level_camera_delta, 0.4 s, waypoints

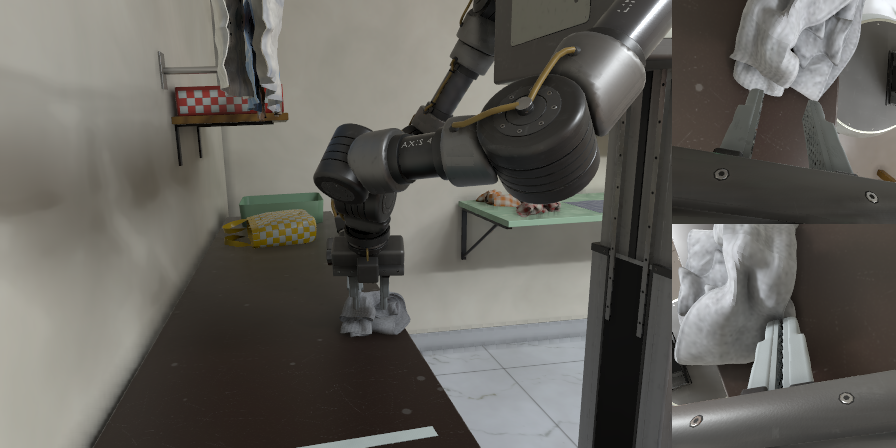R 25 332 879, -2 85 -53, -100 0 5, 2. L 46 291 754, 3 93 37, 100 0 -9, 35. Base. Camera 1162, -1 20 98, 100 4 0

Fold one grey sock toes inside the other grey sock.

R500500500500500500501 L497510517500500500509 B500500500
